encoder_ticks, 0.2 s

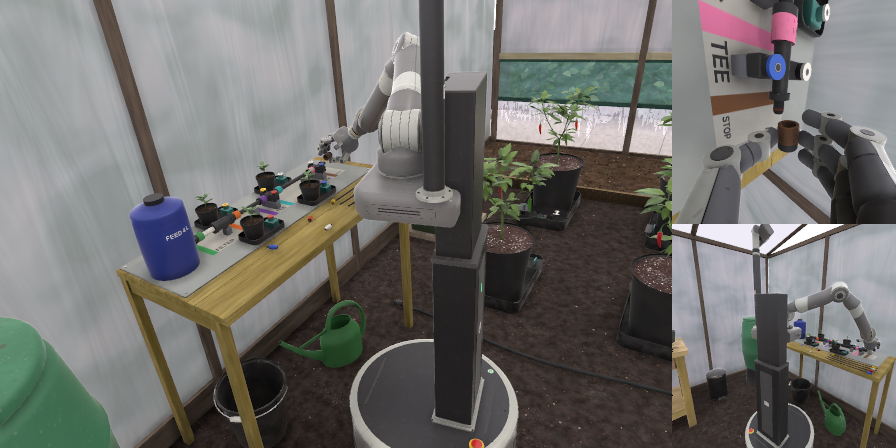R joints 82 63 31 89 68 18 -136, 567 -567 74, 75 -16 -64, 63 -11 77, 22, tips 0 -18 177, 30 32 178, 0 27 177, -30 32 178. Torso joints 858. Base. Camera -314 1226 794, 39 -79 -47, -91 -39 -11
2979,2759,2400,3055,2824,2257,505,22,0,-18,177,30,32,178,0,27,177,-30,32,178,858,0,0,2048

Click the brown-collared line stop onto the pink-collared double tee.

3015,2815,2455,3045,2869,2219,436,7,0,-6,173,30,33,179,0,10,171,-30,32,178,858,0,0,2048
